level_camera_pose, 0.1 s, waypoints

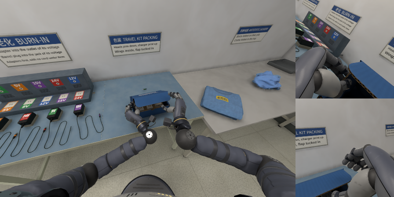R 105 394 366, -43 46 78, 54 -57 62, 60, tips 15 9 124, 21 84 125, 4 84 125, -12 84 121, -28 87 110. L -90 466 404, -3 14 99, 95 31 -1, 0, tips 14 -38 123, 19 -54 125, 4 -50 123, -12 -47 120, -28 -50 109. Head 1 46. Camera 587, 0 72 70, 100 0 0
R526598342457546578554443562060t500500500i500500500m500500500r500500500l500500500 L478617351497514599595531499000t500500500i500500500m500500500r500500500l500500500 E500500

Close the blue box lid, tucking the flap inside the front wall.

R514592340464565567532441574060l499500500 L478617351496514599595530499000t497482492i500517493m500503498l500498500 E499500
